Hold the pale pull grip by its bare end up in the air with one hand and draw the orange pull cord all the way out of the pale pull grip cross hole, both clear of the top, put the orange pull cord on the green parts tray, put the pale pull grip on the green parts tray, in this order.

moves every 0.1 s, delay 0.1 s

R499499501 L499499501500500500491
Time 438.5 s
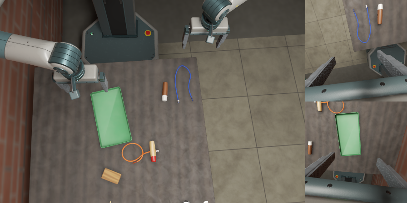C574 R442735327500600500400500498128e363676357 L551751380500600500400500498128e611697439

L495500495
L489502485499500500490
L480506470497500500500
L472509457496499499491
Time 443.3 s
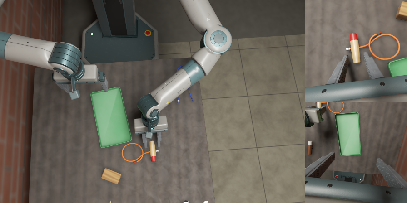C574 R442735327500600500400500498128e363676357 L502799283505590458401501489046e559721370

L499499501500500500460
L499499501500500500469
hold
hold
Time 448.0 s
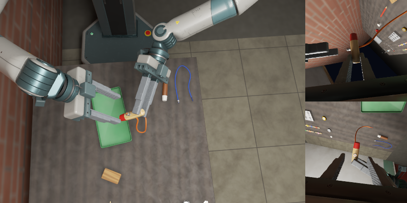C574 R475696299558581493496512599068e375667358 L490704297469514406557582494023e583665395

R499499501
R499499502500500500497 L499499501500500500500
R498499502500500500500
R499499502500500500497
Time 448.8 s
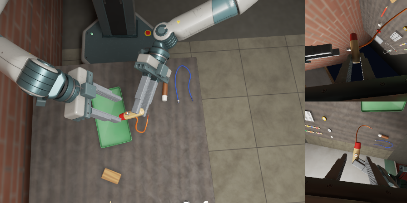C574 R476696299558581493497511599056e375667358 L490704297468514406558581492023e583666395

hold
R499499502500500500497
hold
R499499501500500500497
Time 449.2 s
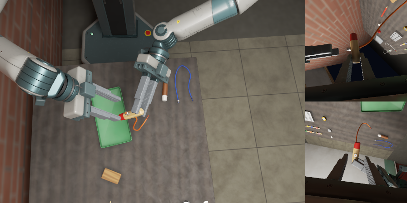C574 R475696299558581493497511599050e375667358 L490704297468514406558581492023e583665395

hold
R498499502500500500497
R499499502
R499499502500500500497
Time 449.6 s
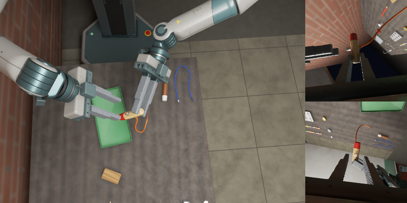C574 R475696299558581493497511599044e375667358 L490704297468514406558581492023e583666395

hold
R499498501499500500497
hold
R498499501500500499497
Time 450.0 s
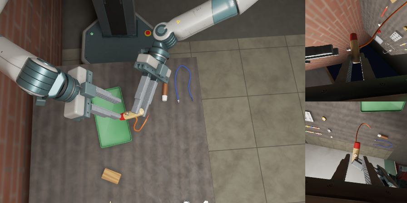C574 R475696299558581493497511599038e375667358 L490704297468514406558581492023e583666395

R498499502
R498499502500500500497
R499499502
hold
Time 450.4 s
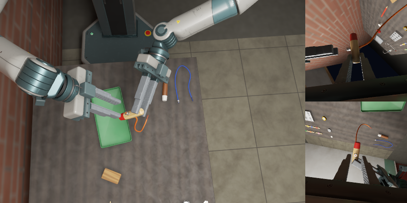C574 R475696299558581493497511599032e375667358 L490704297468514406558581492023e583666395

hold
hold
hold
R505507500500500499497
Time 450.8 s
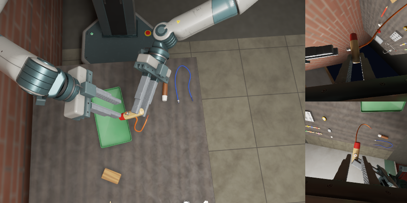C574 R475696299558581492497511599032e375667358 L490704297468514406558581492023e583666395

R511515499500500499497
R515521499
R515520498
R512516499
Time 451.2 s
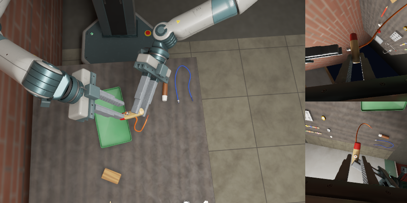C574 R478700299558581493497511599029e376669357 L490704297468514406558581492023e583666395

R508511500
R504506501 L498499502
hold
hold
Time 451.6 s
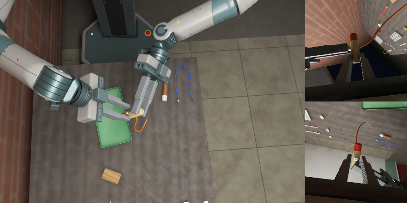C574 R482705298558581493497511599029e379672356 L490704297468514406558581492023e583665395

R499499502500500500471
hold
hold
hold
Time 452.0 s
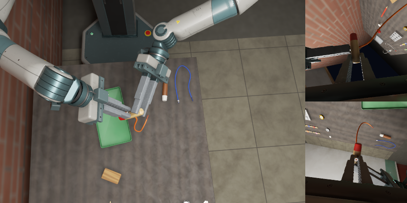C574 R482705298558581493497511599011e379672356 L490704297468514406558581492023e583666395

R498499501
hold
hold
hold
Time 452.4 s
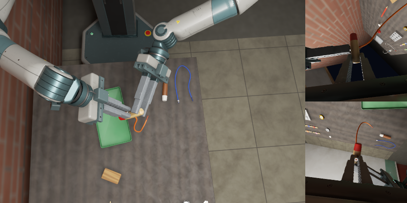C574 R482705298558581493497511599011e379672356 L490704297468514406558581492023e583666395

hold
hold
hold
R497496502 L501502501
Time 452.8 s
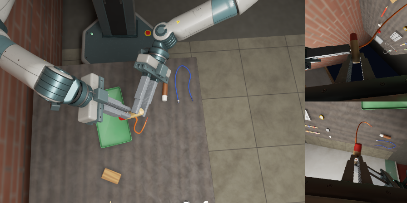C574 R482705298558581493497511599011e379672356 L490704297468514406558581492023e583666395

R495492502499499501500 L502505501
R493489503496495503500 L503509501502499501500
R492487503493491506500 L503511501504498502500
R491485503491487508500 L502515502506497503500
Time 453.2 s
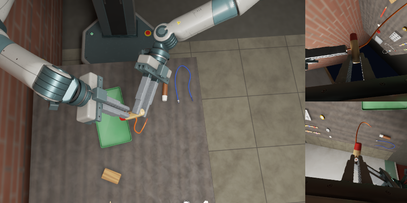C574 R481703298558581493495512599011e379671356 L490706297468514406558581493023e584667395

R490482503490485509500 L501518502508497503500
R489481503489483510500 L500522503509497504500
R489478503488482511500 L499524503509496504500
R488476504488482511500 L498527504509496504500
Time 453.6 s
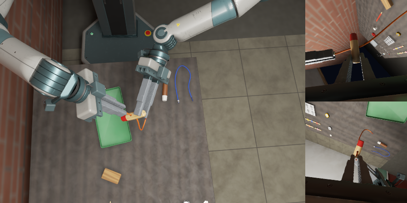C574 R478699299551586492478522595011e382666357 L491711297471520407555584501023e583668394

R487474504488483511500 L496529504509496504500e491505488
R487472505488483511500 L495533505510496504500e490506487
R486470504488483511500 L494535505510496504500e490508486
R485469504488483510500 L493537506509496504500e489513484
